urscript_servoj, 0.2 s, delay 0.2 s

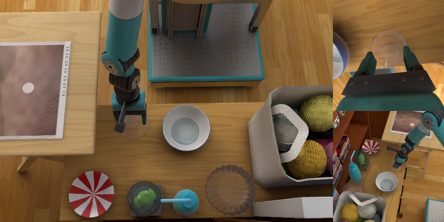R joints 33 52 115 -11 -2 -33, 636 -310 550, 32 0 -95, 1 -100 0, 68. Torso joints 432. Camera 922 -211 1483, -31 1 -95, 2 100 0
servoj([0.5833, 0.9023, 2.0044, -0.1837, -0.0402, -0.5697])
rq_move(71)
set_torso([0.432])

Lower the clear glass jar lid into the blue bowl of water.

servoj([0.5781, 0.9388, 1.9810, -0.1823, -0.0542, -0.5671])
